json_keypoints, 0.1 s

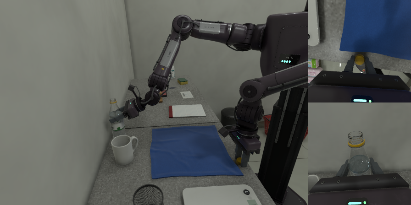R 628 -587 123, 69 -62 -38, -67 -74 -1, 59. L 418 -71 13, 1 0 -100, -64 -77 -1, 30. Camera 988 81 519, -62 -66 -42, -70 71 -8
{"right": {"points": [545.4, -512.4, 167.5, 654.7, -557.3, 122.8, 601.8, -615.9, 122.2]}, "left": {"points": [416.5, -70.4, 133.5, 401.5, -89.8, 13.3, 433.9, -51.2, 13.6]}}

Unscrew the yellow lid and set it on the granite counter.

{"right": {"points": [545.4, -512.3, 168.0, 652.8, -559.3, 123.3, 603.8, -613.6, 122.7]}, "left": {"points": [416.6, -70.3, 133.6, 411.2, -78.1, 13.6, 424.0, -62.7, 13.7]}}
